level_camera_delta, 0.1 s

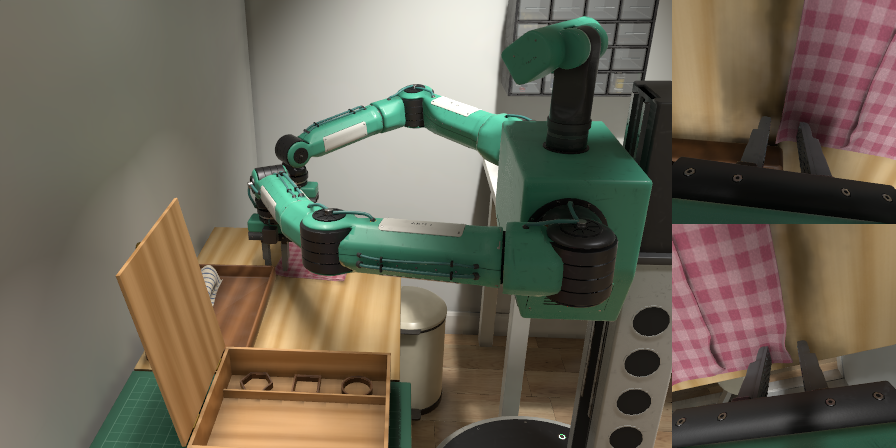R -117 775 1562, 1 100 0, -99 1 17, 30. L -156 774 1364, 1 100 0, 99 -1 -16, 30. Base. Camera 1575, -1 44 90, 100 2 0

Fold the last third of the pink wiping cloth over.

R500504500 L500504500 B500500500
